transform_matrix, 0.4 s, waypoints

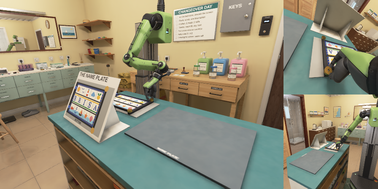R 291 -451 33, 9 -4 -100, -44 -90 0, 4, tips 5 33 122, 16 60 125, 7 43 66, -10 40 59. Base. Camera 871 -1152 367, -65 69 -32, 74 68 -3
matrix: 0.894 -0.439 0.089 0.291 -0.437 -0.898 -0.044 -0.451 0.099 0.001 -0.995 0.033; gripper: 0.004; thumb: 0.005 0.033 0.122; index: 0.016 0.060 0.125; middle: 0.007 0.043 0.066; ring: -0.010 0.040 0.059
base: 0.000 0.000 0.000

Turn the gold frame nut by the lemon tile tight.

matrix: 0.892 -0.443 0.091 0.295 -0.441 -0.897 -0.043 -0.450 0.100 -0.002 -0.995 0.034; gripper: 0.000; thumb: 0.011 0.041 0.120; index: 0.017 0.052 0.122; middle: 0.007 0.043 0.065; ring: -0.010 0.040 0.058
